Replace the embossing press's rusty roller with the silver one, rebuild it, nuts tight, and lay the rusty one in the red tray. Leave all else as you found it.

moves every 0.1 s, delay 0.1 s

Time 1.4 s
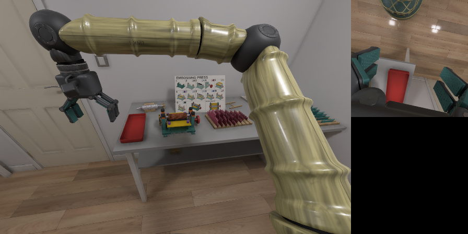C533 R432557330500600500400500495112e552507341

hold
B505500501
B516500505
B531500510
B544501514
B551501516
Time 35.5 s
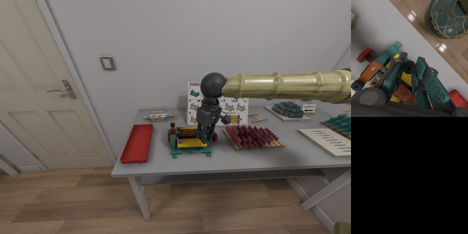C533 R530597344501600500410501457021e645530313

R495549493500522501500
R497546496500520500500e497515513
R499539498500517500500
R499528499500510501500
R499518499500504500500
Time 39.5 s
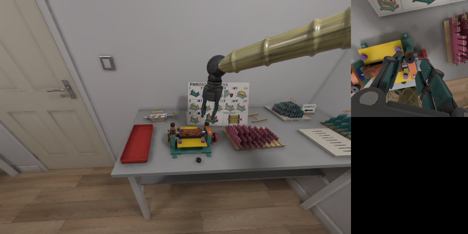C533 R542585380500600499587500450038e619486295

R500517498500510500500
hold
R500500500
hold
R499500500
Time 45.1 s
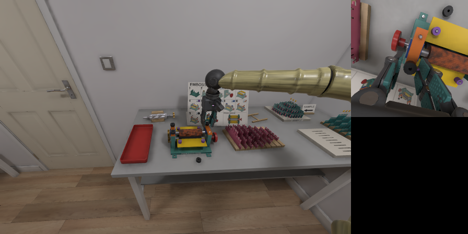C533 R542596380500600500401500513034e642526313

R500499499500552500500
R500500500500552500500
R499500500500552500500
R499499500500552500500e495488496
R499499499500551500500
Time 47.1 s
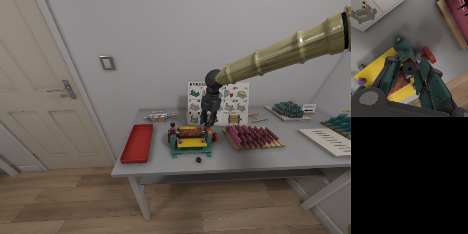C533 R542596379500600500549500413034e608481297

R500499500500537500466
R500499499500494500500
R501500500500459500500
R500500500500446500500
R500500500500444500500
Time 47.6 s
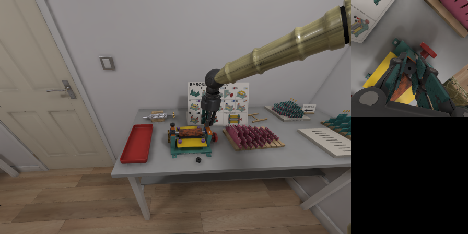C533 R542595379500600500555500417021e608480297

R500500500500443500500
R500500500500444501500
R500500500500445501500
R500500500500445501500
R500500500500444501500
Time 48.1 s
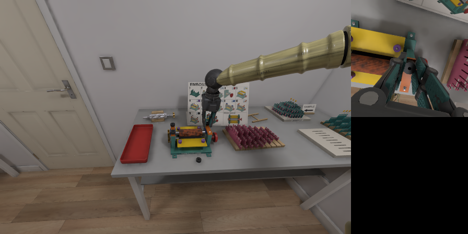C533 R542596379500600500598500518021e627499304

R500500500500445501500
R500500500500446500500
R500500500500446500500
R500500500500447500500
R500500500500448500500
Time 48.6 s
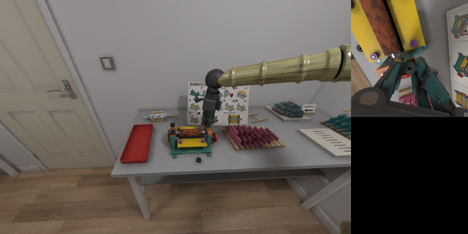C533 R542595379500600500535500594021e636512308

R500500500500448500500
R500500500500448500500
R500500500500447500500
R500500500500448500500
R500500500500449500500
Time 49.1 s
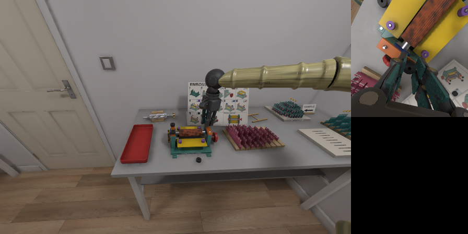C533 R542595379500600500440500580021e640521312

R500500500500448500500
R500500500500448500500
R500500500500447500500
R500500500500448500500
R500500500500448500500
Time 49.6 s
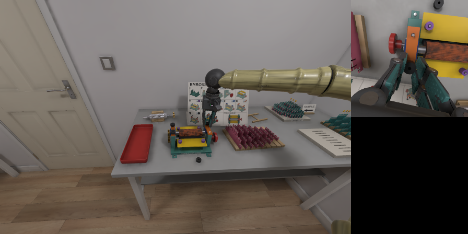C533 R542595379500600500400500493021e643529314

R500500500500448500500
R500500500500448500500
R501500500500461500500
R501500500500484500500
hold
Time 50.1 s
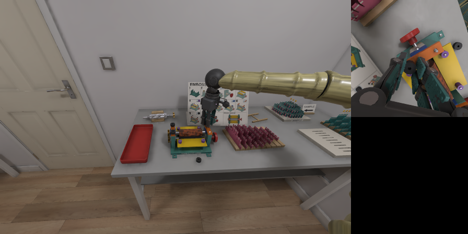C533 R542595379500600499431500427021e644534316

R501500500500500500500
hold
R501500500500500500513
R501500500500501500500
R501500500501503500500
R499500500501516500500
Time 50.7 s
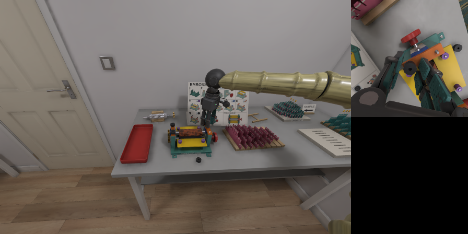C533 R542596380500600499431500427034e644534316

R498500499500536500500
R499500499499548500500
R500499500500551500500
R500499500500552500500
R499499499500552500500
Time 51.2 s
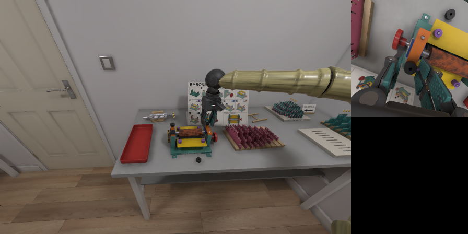C533 R542596379500600500400500505034e642527314

R499499500500552500500
R499500500500552500500
R499500500500551500500
R500499500500551500500e496488496
R500499500500552500500
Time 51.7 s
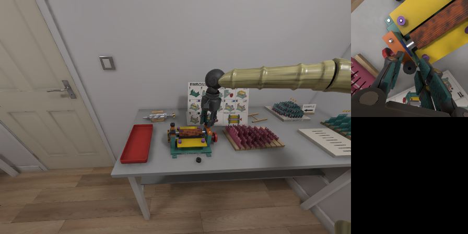C533 R542596379500600500441500581034e640521312

R499500500500552500500
R499500499500553500500
R499499499500552500500
R500499500500551500500
R500500500500552500500
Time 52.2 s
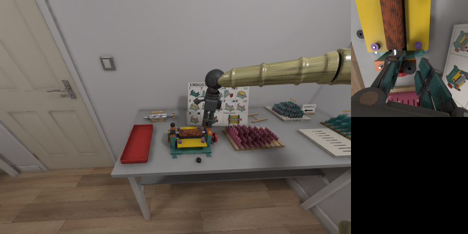C533 R542596379500600500544500590034e635511308

R499500500500554500500
R499499499500554500500
R499499500500554500500
R499499500500554500500
R499499500500554500500
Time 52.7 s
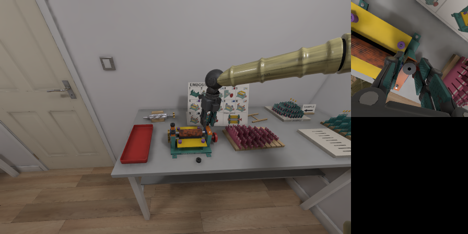C533 R542596379500600500599500517034e629501305

R500499500500554500500
R500500500500554500500
R499500500500554500500e469471489
R499499499500555499500
R499499499500555499500
